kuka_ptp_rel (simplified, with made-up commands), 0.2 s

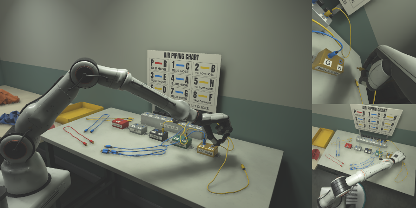R joints 62 38 82 -11 -5 -14, 461 -759 104, -1 -55 -83, 73 -57 38, 0, tips 25 52 154, 26 79 156, 9 64 89, -15 61 79, -31 60 72. Torso joints 471. Base. Camera -573 -666 596, 93 22 -30, 23 -97 1

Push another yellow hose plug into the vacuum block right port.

PTP_REL {A1 -0.94, A2 -0.82, A3 1.62, A4 -6.78, A5 -3.29, A6 -1.54}
